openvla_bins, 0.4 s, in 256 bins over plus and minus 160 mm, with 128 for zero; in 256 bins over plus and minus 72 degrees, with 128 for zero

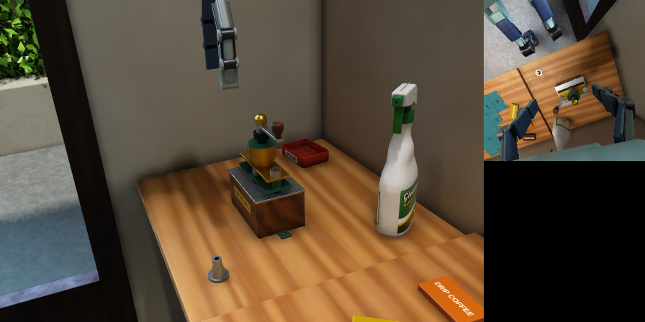R -33 -138 723, 7 90 42, -23 -40 89, 120. Base. Camera 466, -7 -90 -43

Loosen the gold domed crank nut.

143 126 138 133 203 163 96 128 128 128
